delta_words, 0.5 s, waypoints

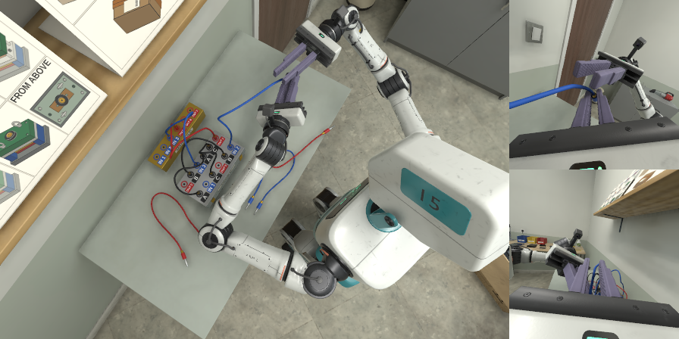R 72 667 418, -71 0 -70, -70 0 71, 22. L 109 727 447, 28 20 94, 86 -48 -15, 13. Base. Camera 1085, 0 97 22, 100 0 0

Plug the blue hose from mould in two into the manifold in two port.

R right 25 up 1 away 24 tipaway 4 tipright 4 L right 0 tipaway 0 close 13 B500500500
